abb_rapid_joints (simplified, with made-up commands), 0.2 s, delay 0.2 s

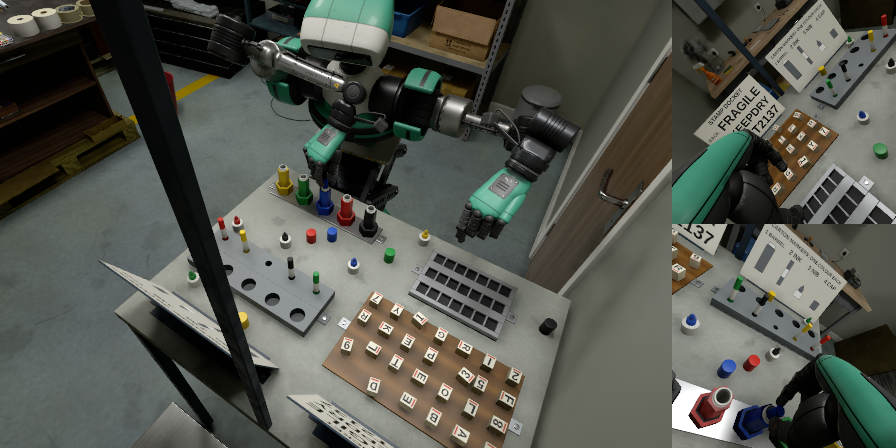R joints 143 7 -97 108 93 -95 117, 417 75 973, 0 -1 -100, 94 -34 0, 5, tips 15 31 124, 16 59 126, 7 45 63, -10 42 56, -22 42 51. L joints 129 80 -79 87 103 -89 -14, 514 439 1073, -1 -1 -100, -91 42 0, 26, tips 15 -18 125, 15 -76 125, 7 -43 74, -10 -40 66, -21 -40 59. Torso joints 139. Base. Camera 1084 399 1639, -61 -26 -75, -43 90 3
T_ROB_R: MoveAbsJ [143.4,6.9,-96.7,108.4,92.8,-95.1,117.1], v10, fine, tool0;
T_ROB_R: g_MoveTo 5.4;
T_ROB_R: Set_thumb [14.9,31.4,124.3];
T_ROB_R: Set_index [16.4,58.9,125.6];
T_ROB_R: Set_middle [6.9,44.7,63.0];
T_ROB_R: Set_ring [-10.4,42.3,56.0];
T_ROB_R: Set_little [-22.1,42.1,50.8];
T_ROB_L: MoveAbsJ [129.4,80.2,-78.9,86.7,102.9,-89.2,-13.6], v10, fine, tool0;
T_ROB_L: g_MoveTo 26.5;
T_ROB_L: Set_thumb [14.9,-18.0,124.6];
T_ROB_L: Set_index [15.5,-75.6,125.4];
T_ROB_L: Set_middle [6.6,-43.3,73.8];
T_ROB_L: Set_ring [-10.0,-40.4,66.1];
T_ROB_L: Set_little [-21.1,-39.6,59.2];
Set_torso [138.9];
Set_base [0.0,0.0,0.0];

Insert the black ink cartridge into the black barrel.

T_ROB_R: MoveAbsJ [141.7,8.2,-96.4,101.3,89.1,-92.1,103.3], v200, fine, tool0;
T_ROB_R: g_MoveTo 17.0;
T_ROB_R: Set_thumb [14.8,24.4,124.3];
T_ROB_R: Set_index [15.4,68.0,125.6];
T_ROB_R: Set_middle [5.9,44.7,68.4];
T_ROB_R: Set_ring [-9.4,39.2,60.6];
T_ROB_R: Set_little [-21.1,39.5,56.5];
T_ROB_L: MoveAbsJ [127.1,75.9,-79.3,77.9,101.9,-87.3,-18.8], v200, fine, tool0;
T_ROB_L: g_MoveTo 26.3;
T_ROB_L: Set_thumb [14.8,-18.2,124.5];
T_ROB_L: Set_index [15.5,-75.7,125.3];
T_ROB_L: Set_middle [6.6,-43.3,73.9];
T_ROB_L: Set_ring [-10.0,-40.4,65.6];
T_ROB_L: Set_little [-20.8,-39.5,59.2];
Set_base [0.0,0.2,0.0];
